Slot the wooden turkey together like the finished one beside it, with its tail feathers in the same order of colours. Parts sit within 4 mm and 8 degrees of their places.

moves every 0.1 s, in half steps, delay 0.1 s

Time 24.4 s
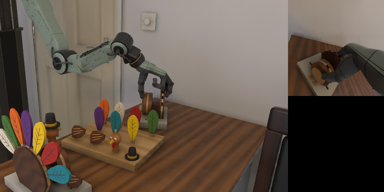C518 R520590526511599505595488530085t542509649i528622650m508605650r487551567e421565556

hold
R497502492t488528498i501483503m500486498
R498502498t495509501i500494502m500495500
R498502500t501500500i500501500m501500500
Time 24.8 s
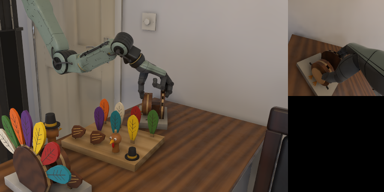C518 R521590526511599505594488531086t541508649i528621650m508606650r487551567e421565555

Rt501500500m500501500
Rt501500500i500498501
R496500500t501500500i500498501m500501500
R496486500t500498500m500502500
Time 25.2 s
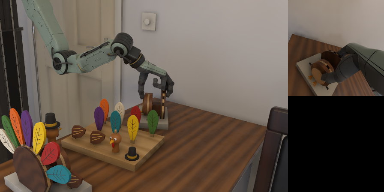C518 R521590526512599504594487532092t542506649i528627649m508608650r487551567e421565556

R496468500t493490501i502498501m500509500r500499504
R496452498t486486500i503498501m500516499r500497507
R498444498t483488500i503501500r500498509
R500452500t486493499m500506499r500499507
